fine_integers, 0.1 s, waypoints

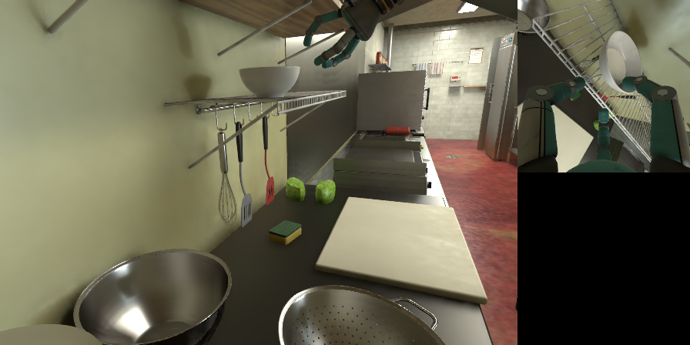R 674 -91 554, 79 -12 -60, 14 -92 36, 62, tips 0 -39 146, 34 20 147, -34 20 147. Camera 604 696 485, 27 -93 -27, -96 -27 -4
67416,-9099,55423,25560,4227,12319,6228,0,-3921,14630,3389,1956,14654,-3387,1950,14654

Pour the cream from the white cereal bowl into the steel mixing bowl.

67639,-9298,55270,25540,4242,12318,6272,0,-3889,14581,3414,1978,14660,-3415,1976,14660
